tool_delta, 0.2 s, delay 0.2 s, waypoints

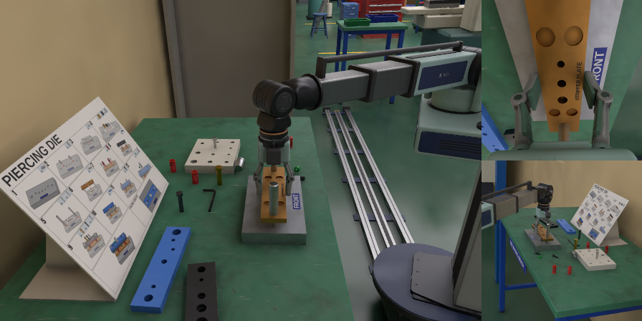R 60 489 781, 0 100 0, 100 0 -8, 56. Base. Camera 556, -2 46 89, 100 4 0

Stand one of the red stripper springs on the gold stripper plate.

R500500499500500500512 B500500500
